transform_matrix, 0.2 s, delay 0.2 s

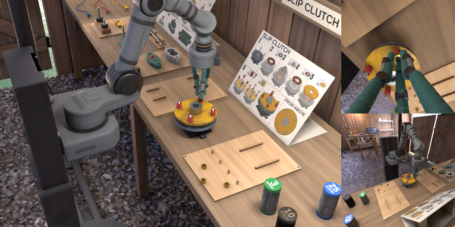R 523 28 117, 1 0 -100, 98 20 1, 16. Base. Camera -142 -1132 1027, 33 72 -60, 91 -42 -1
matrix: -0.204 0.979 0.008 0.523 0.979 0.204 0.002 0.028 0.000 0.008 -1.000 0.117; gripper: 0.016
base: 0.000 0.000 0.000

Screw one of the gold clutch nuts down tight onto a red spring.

matrix: 0.291 0.957 0.007 0.523 0.957 -0.291 -0.001 0.027 0.001 0.007 -1.000 0.117; gripper: 0.008
